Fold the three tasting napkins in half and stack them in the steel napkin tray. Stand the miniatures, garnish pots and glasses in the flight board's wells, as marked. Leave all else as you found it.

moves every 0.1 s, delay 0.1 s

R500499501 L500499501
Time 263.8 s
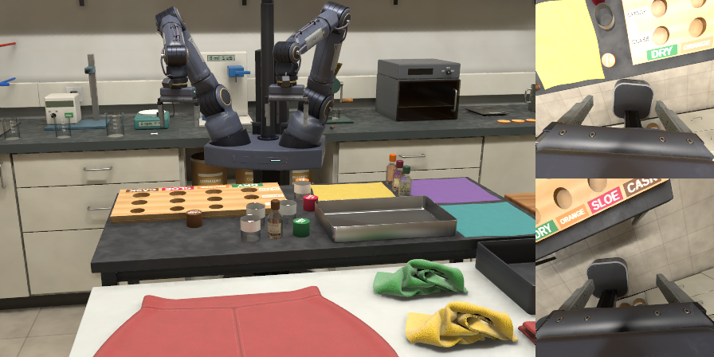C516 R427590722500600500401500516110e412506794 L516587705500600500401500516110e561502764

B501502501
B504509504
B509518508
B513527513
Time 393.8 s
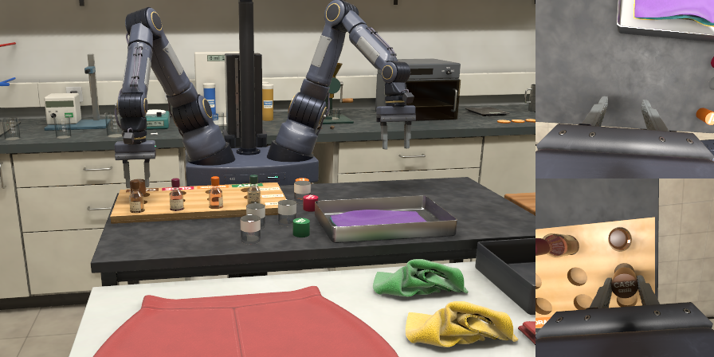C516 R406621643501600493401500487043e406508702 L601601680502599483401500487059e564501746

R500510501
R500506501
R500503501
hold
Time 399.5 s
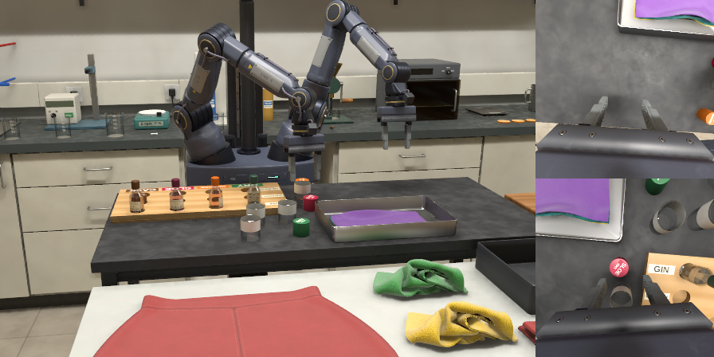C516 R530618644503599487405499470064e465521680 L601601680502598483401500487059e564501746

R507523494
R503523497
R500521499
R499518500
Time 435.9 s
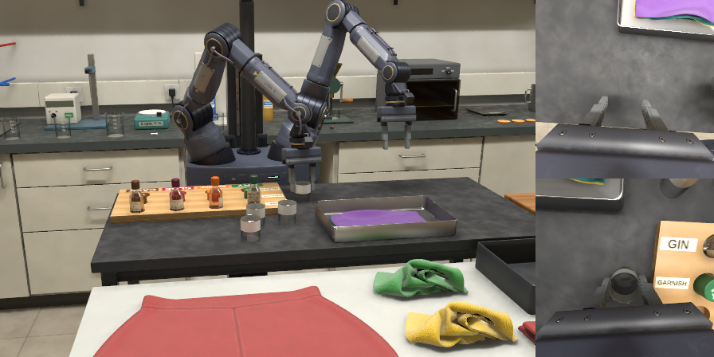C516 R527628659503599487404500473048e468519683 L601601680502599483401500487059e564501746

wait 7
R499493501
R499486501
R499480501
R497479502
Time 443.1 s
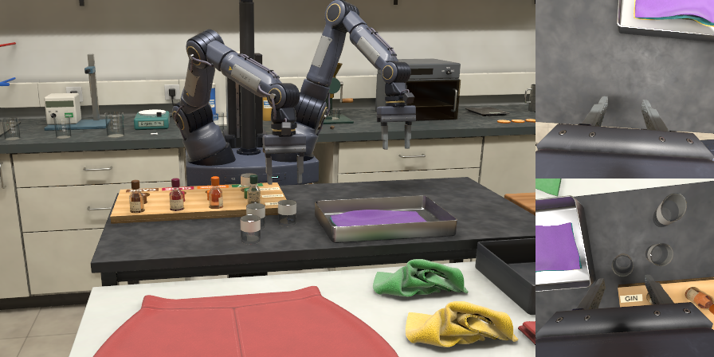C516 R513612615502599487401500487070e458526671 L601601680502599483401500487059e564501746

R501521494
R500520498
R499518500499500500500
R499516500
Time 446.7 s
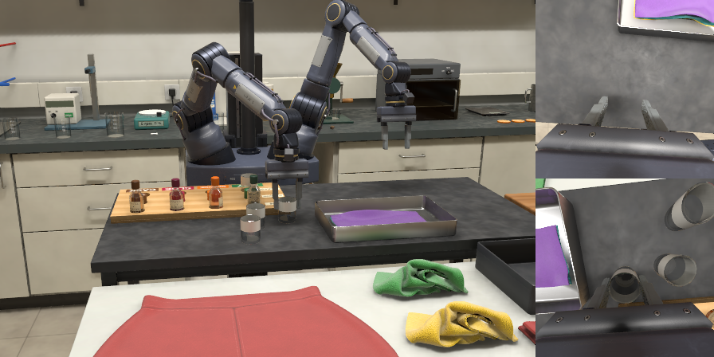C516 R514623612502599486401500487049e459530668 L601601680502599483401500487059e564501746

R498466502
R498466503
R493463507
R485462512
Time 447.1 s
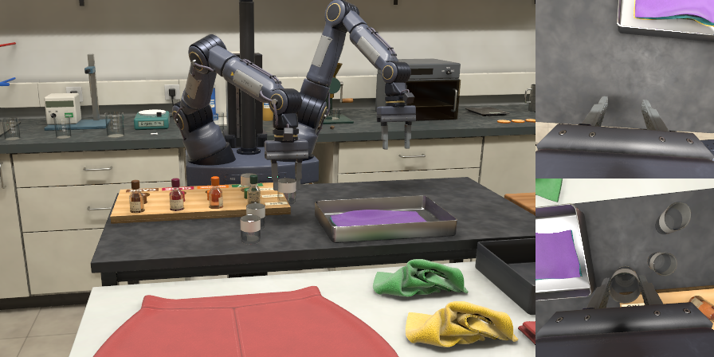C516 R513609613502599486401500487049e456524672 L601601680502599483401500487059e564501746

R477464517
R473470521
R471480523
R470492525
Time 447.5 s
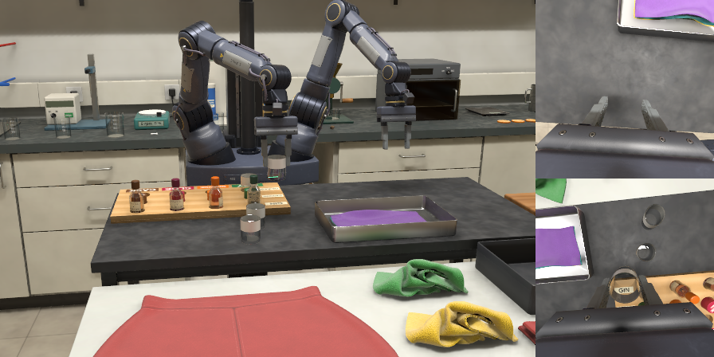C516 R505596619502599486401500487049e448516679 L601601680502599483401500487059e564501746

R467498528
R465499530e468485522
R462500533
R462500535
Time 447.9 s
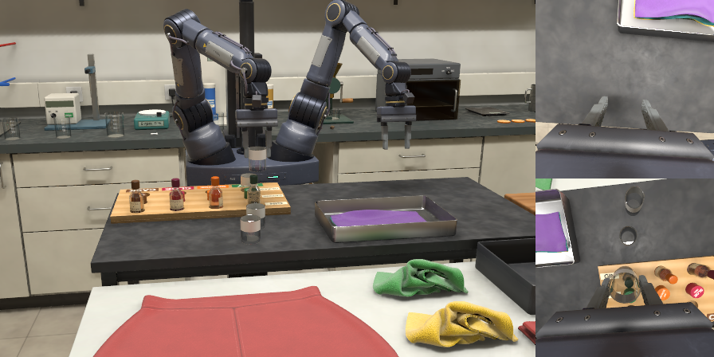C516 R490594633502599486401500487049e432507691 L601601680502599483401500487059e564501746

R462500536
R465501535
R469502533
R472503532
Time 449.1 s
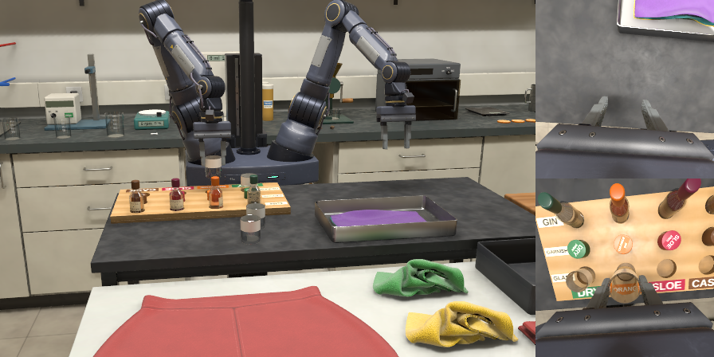C516 R459612668502599486401500487049e415501713 L601601680502599483401500487059e564501745

R499517501
R499515501
R499511501
R500507501
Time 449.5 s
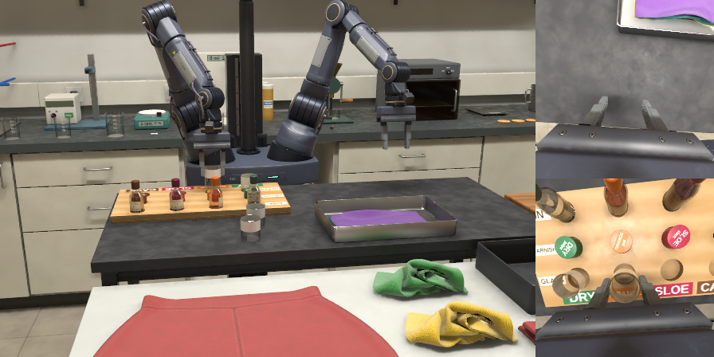C516 R459620668502599486401500487049e418502707 L601601680502599483401500487059e564501745

hold
hold
hold
R499500501
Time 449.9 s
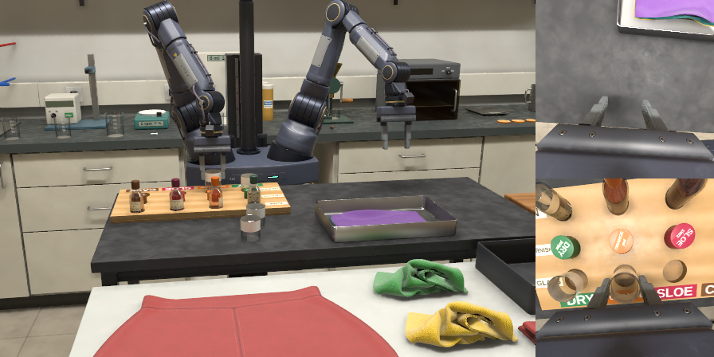C516 R459621668502599486401500487049e418502706 L601601680502599483401500487059e564501745

R499501501
R499503501
R500504501
R500505501
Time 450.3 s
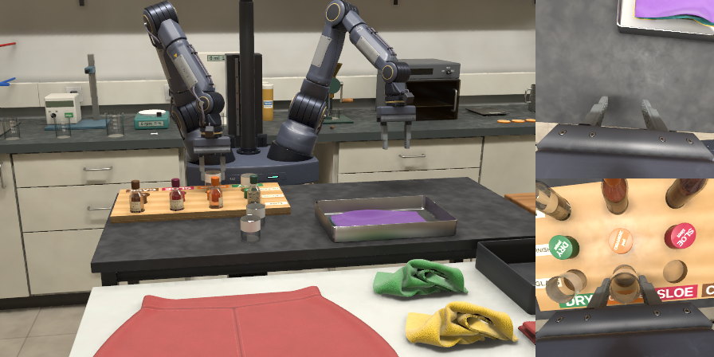C516 R459622668502599486401500487049e419502705 L601601680502599483401500487059e564501745

R500505501
R499505501
R499505501
R500503501
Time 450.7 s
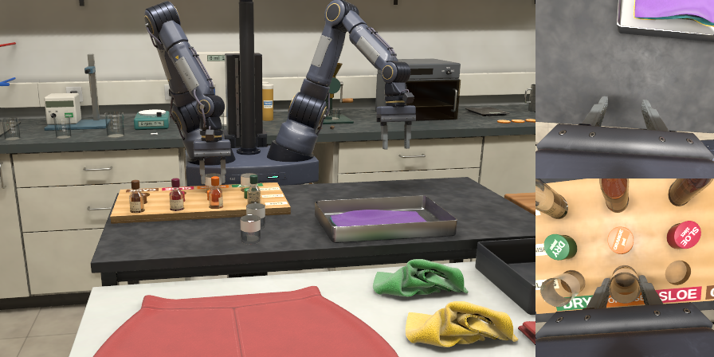C516 R459625668502599486401500487049e420503703 L601601680502599483401500487059e564501745

R500501501
R499500501
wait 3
R500500501500500500521
hold
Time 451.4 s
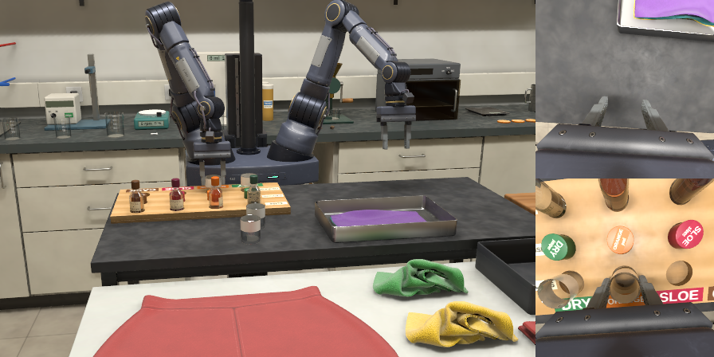C516 R459626668502599486401500487049e421503702 L601601680502599483401500487059e564501745

hold
hold
hold
R499499501
hold
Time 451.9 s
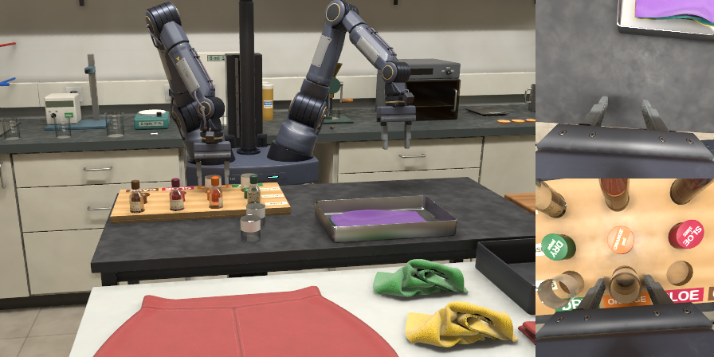C516 R459626668502599486401500487070e421503702 L601601680502599483401500487059e564501745

hold
hold
R499493501
R499486501
R499480501
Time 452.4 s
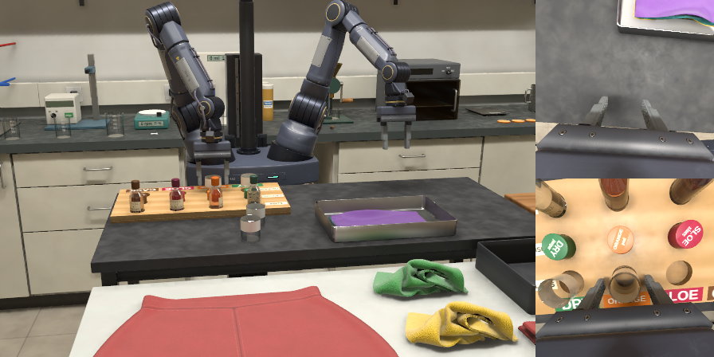C516 R459624668502599486401500487070e419502704 L601601680502599483401500487059e564501745

R500477501
R502473496
R505471490
R510470482
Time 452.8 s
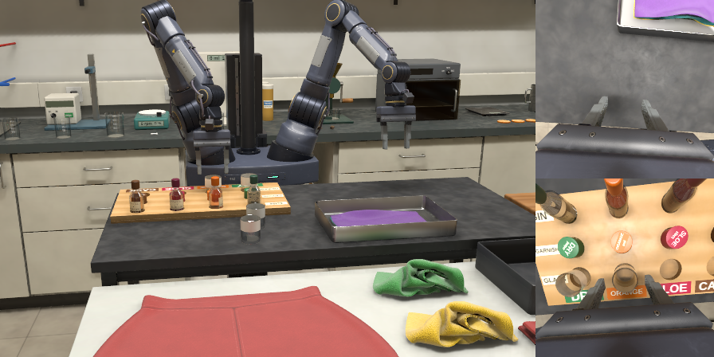C516 R459613667502599486401500487070e415501712 L601601680502599483401500487059e564501745

R515471474
R517481470
R519491468
R521496465
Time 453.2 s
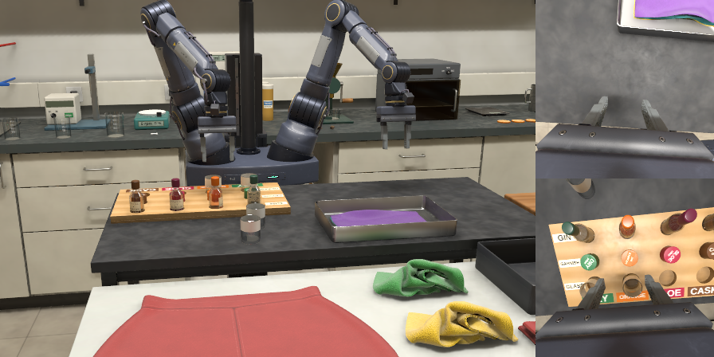C516 R466603655502599486401500487070e419502706 L601601680502599483401500487059e564501745

R523497461
R524498459
R524498460
R523498460
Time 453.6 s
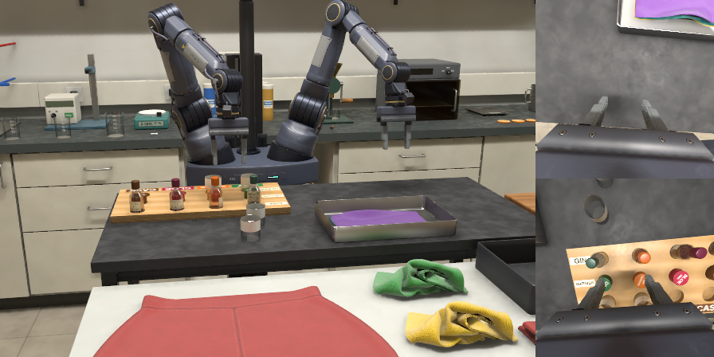C516 R476602638501599487401500487070e428506692 L601601680502599483401500487059e564501746

R522500460
R520505460
R519511460
R517517462
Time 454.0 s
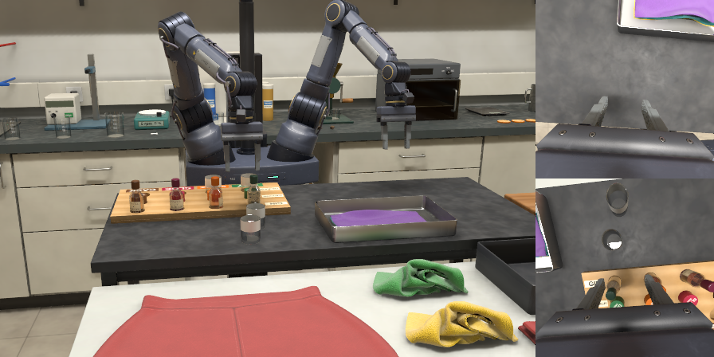C516 R484603623501599487401500487070e435512683 L601601680502598483401500487059e564501746

R515521466499500499500
R510522475
R506521484
R503521491
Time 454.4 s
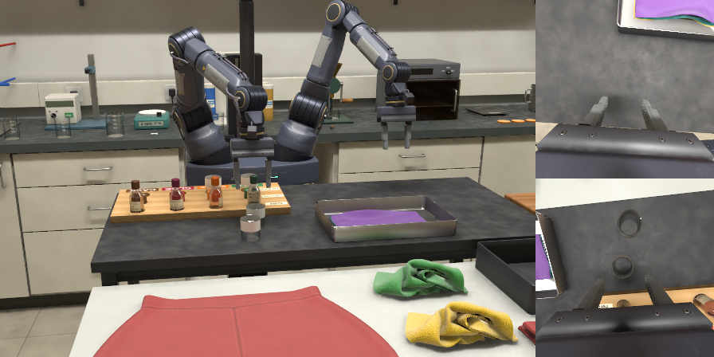C516 R491613608502599487401500487070e444524670 L601601680502598483401500487059e564501746

R501520495
R500519498
R499517500e500510492
R499516501
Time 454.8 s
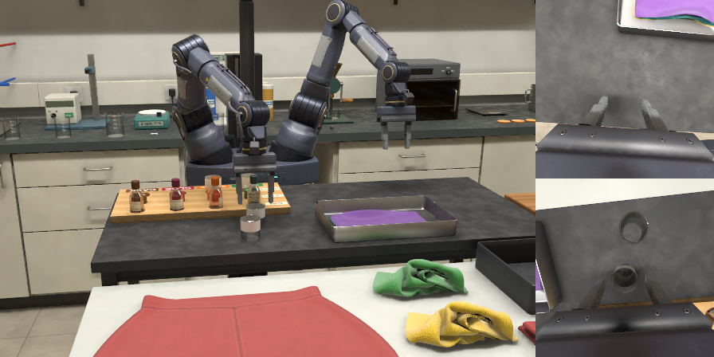C516 R492621605502599486401500487070e446528666 L601601680502599483401500487059e564501746

R499515501
R499511501
R499507501
R499503501
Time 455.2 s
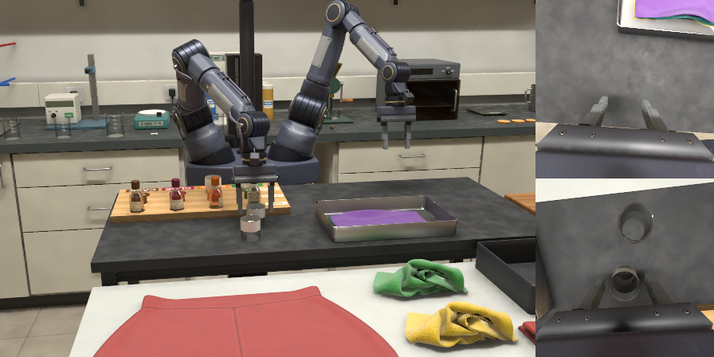C516 R492627605502599486401500487070e446530665 L601601680502599483401500487059e564501746

hold
hold
hold
R500499501500500500497
hold
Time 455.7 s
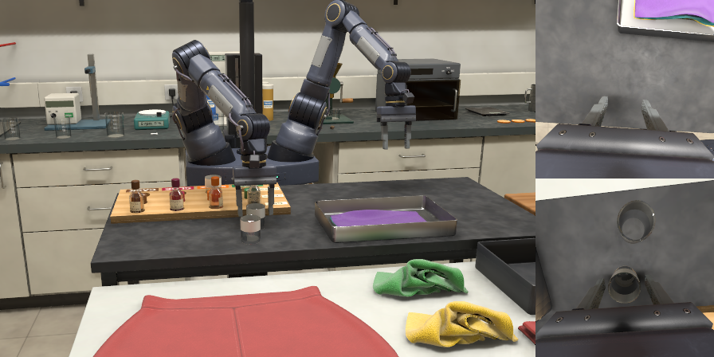C516 R492628605502599486401500487070e446530665 L601601680502599483401500487059e564501746

hold
hold
R499499501500500500497
hold
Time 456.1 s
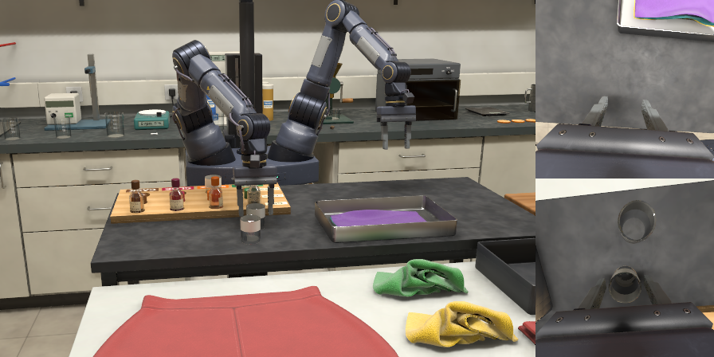C516 R492628605502599486401500487064e446530665 L601601680502599483401500487059e564501746

R499499500500500500497
hold
R499500501500500500497
hold
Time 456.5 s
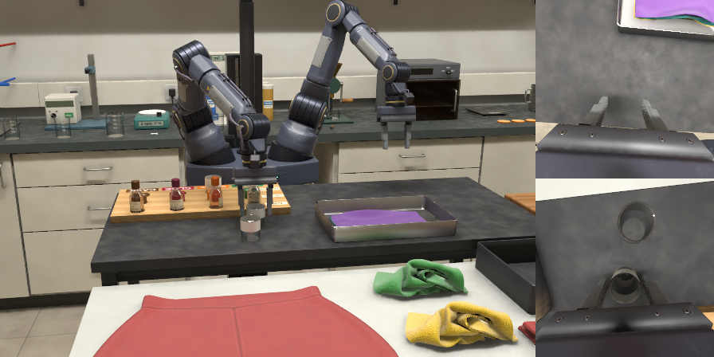C516 R492628605502599486401500487058e446531665 L601601680502599483401500487059e564501746

R499499501500500500497
hold
R500499501500500500497
hold
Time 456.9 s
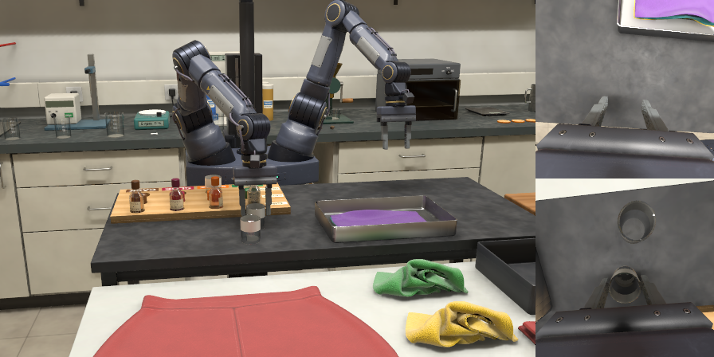C516 R492628605502599487401500487052e447531665 L601601680502599483401500487059e564501746

R499500501500500500497
hold
R499500501500500500497
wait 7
R499491501
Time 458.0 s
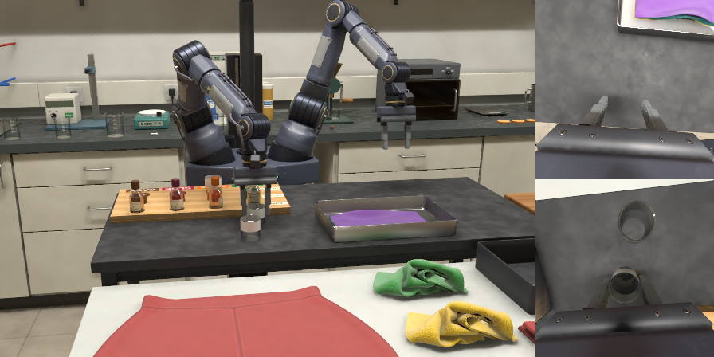C516 R492628605502599486401500487050e447531665 L601601680502599483401500487059e564501746

R499482501
R499472501
R498469502
R498467501
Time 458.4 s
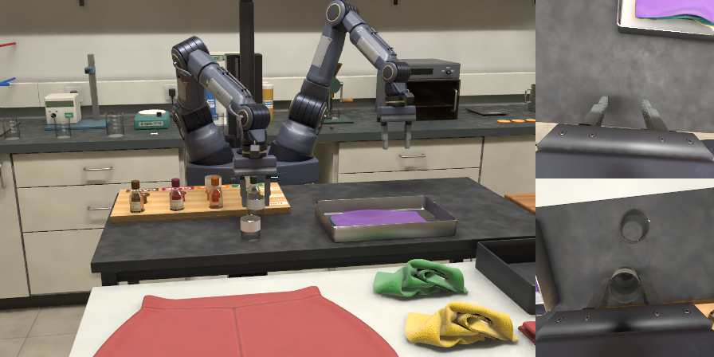C516 R492618606502599487401500487050e445527668 L601601680502599483401500487059e564501746

R497467502
R493465506
R487465511
R479465517
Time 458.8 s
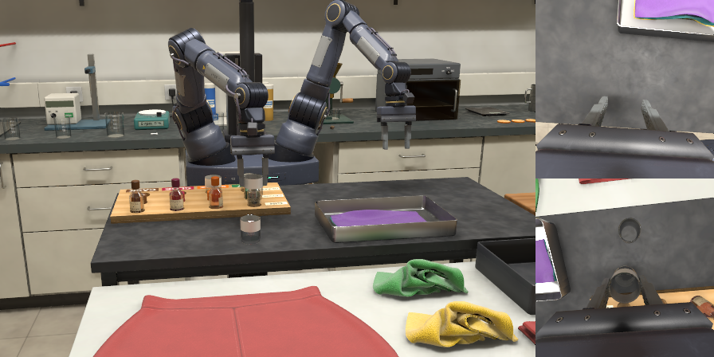C516 R489604608502599486401500487050e441520673 L601601680502599483401500487059e564501746

R473469521
R470477524
R470487525
R469495526500500500500
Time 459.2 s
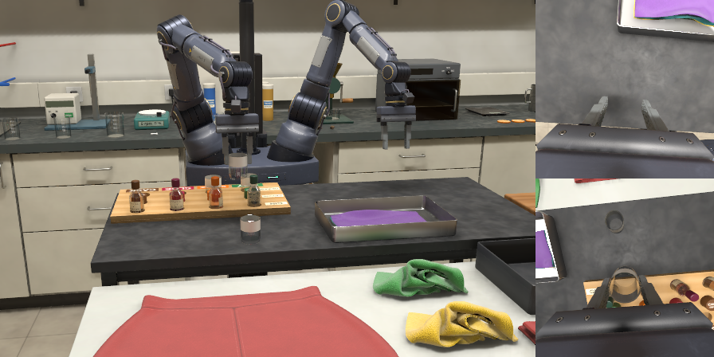C516 R478594617502599486401500487050e431511684 L601601680502599483401500487059e564501746

R466499528
R465500530
R464500532
R462500534
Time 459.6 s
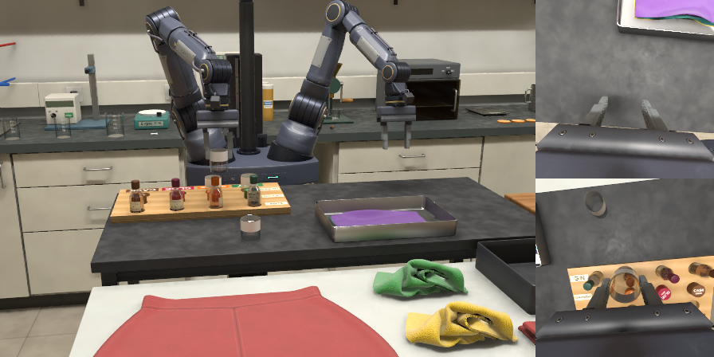C516 R465594628502599486401500487050e423507693 L601601680502599483401500487059e564501746

R462500534
R466500533
R467501533
R470502531
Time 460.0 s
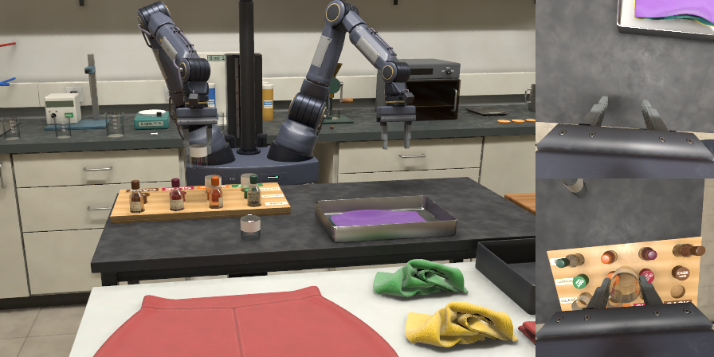C516 R448595644502599486401500487050e412502713 L601601680502599483401500487059e564501746

R473505530
R475512531
R476519531
R478525529
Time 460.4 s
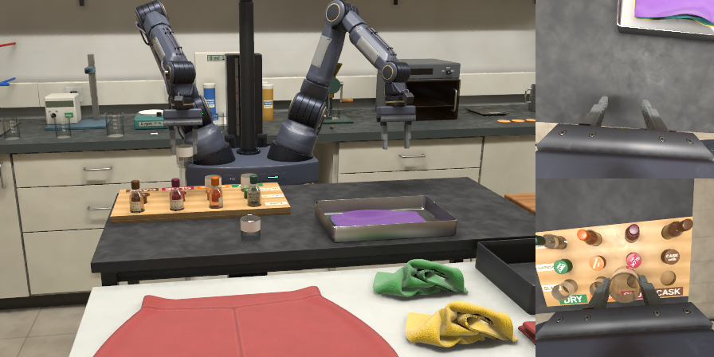C516 R437600656502599486401500487050e408501725 L601601680502599483401500487059e564501746

R482528525
R488526517
R493521509
R497520504
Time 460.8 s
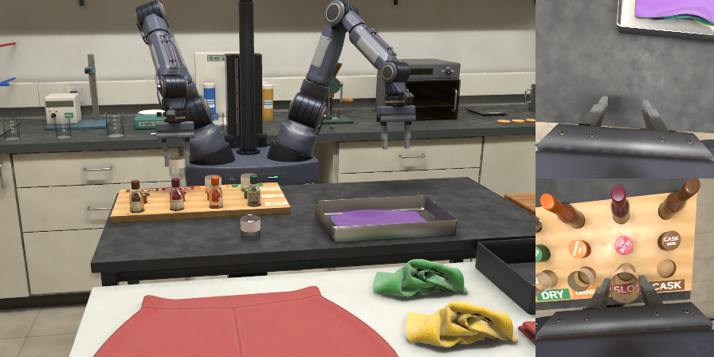C516 R432611664502599486401500487050e408501726 L601601680502599483401500487059e564501746

R499518502
R499516501
R499514502
R500511502
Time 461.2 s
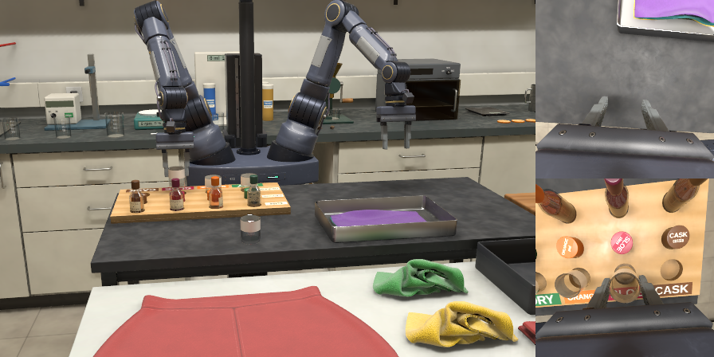C516 R431618664502599486401500487050e408502721 L601601680502599483401500487059e564501746

R500507501
hold
hold
hold
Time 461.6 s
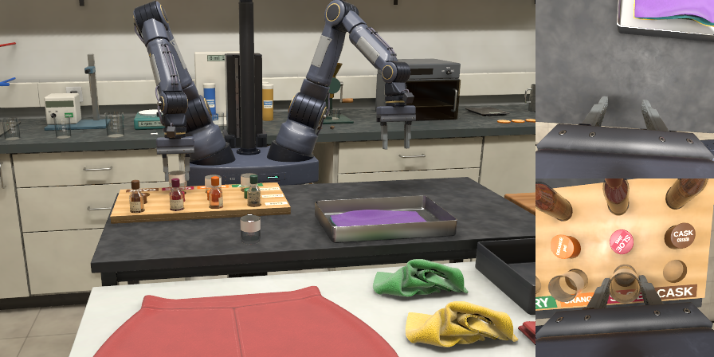C516 R431621664502599486401500487050e409502717 L601601680502599483401500487059e564501746

R499500501
R499501501
R500503501
R500504501
R500505501
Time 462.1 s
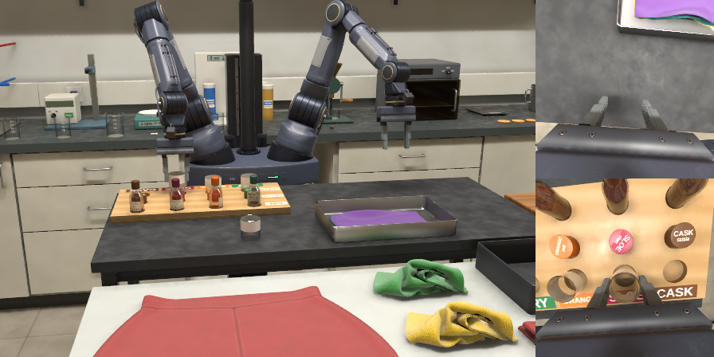C516 R431622664502599486401500487050e409502715 L601601680502599483401500487059e564501746

R500505501
R500505501
R500505501
R499503501
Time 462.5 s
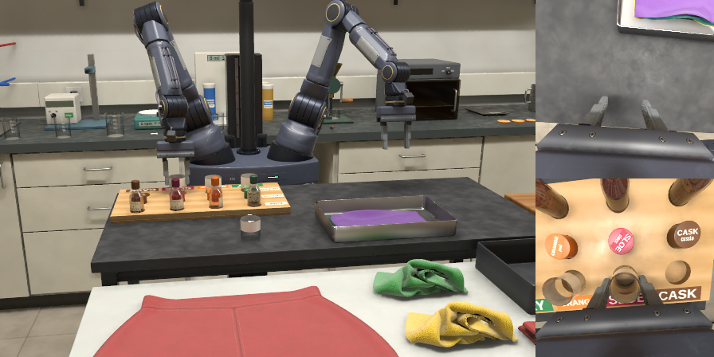C516 R432624664502599486401500487050e410503712 L601601680502599483401500487059e564501746

R499501501
hold
R500500501
hold
hold
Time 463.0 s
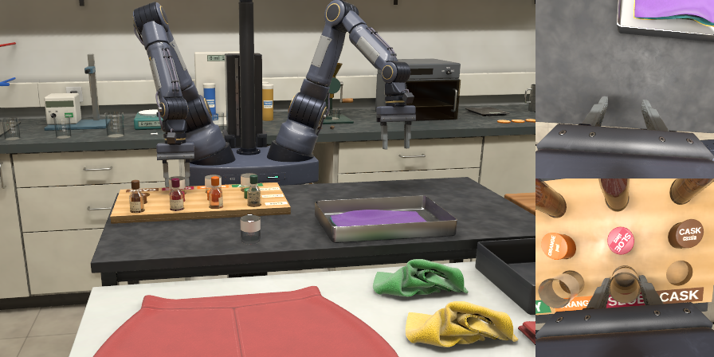C516 R431625664502599486401500487050e410503712 L601601680502599483401500487059e564501746

R500499500500500500520
hold
hold
hold
R499500501
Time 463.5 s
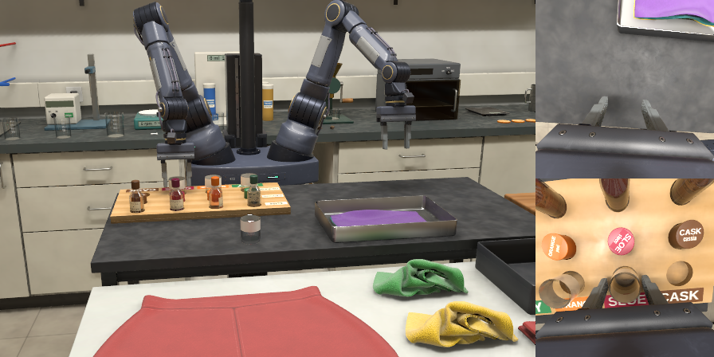C516 R432625664502599486401500487070e410503712 L601601680502599483401500487059e564501746

hold
hold
hold
R500493501
R500485502
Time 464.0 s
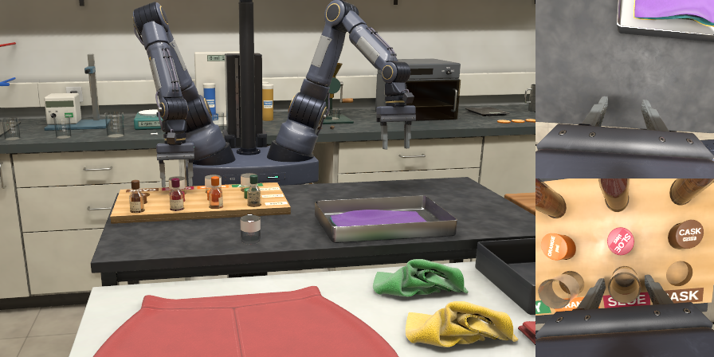C516 R431625664502599486401500487070e410503712 L601601680502599483401500487059e564501746

R500478502
R500475500
R503471494
R508468487
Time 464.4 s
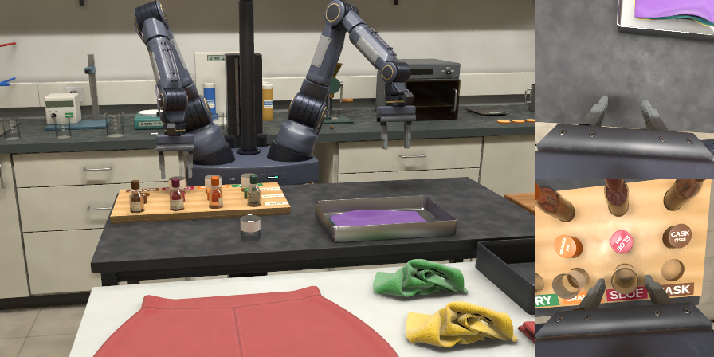C516 R432616664502599486401500487070e408501723 L601601680502599483401500487059e564501746

R514470479
R519474472
R522484469
R523493468499500499500
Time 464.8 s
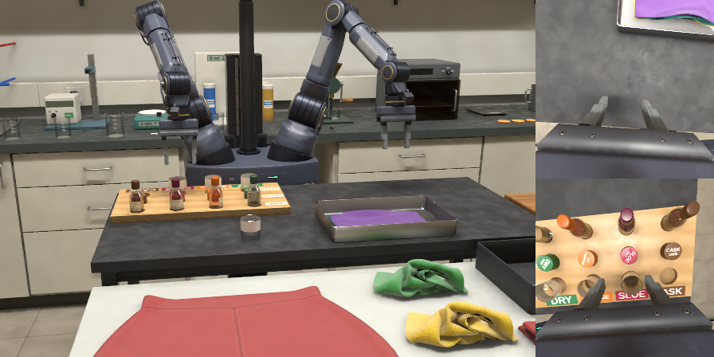C516 R438604654502599486401500487070e410502718 L601601680502599483401500487059e564501746

R526497464498500499500
R529498461497500500500
R530498460497500500500
R531498459497500499500
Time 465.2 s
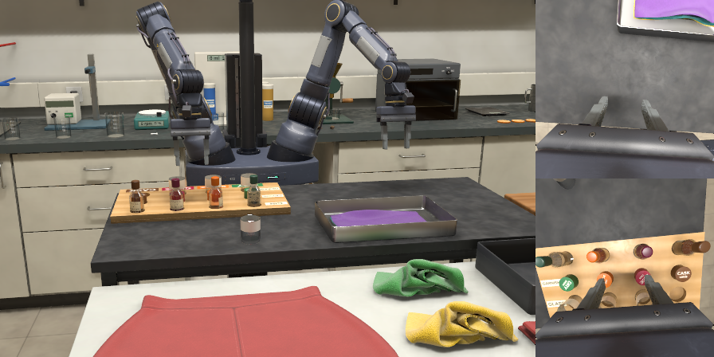C516 R448603640502599485401500487070e414503706 L601601680502598483401500487059e564501746

R530498459
R529499461498500500500
R528500462498500500500e518516466
R529501461
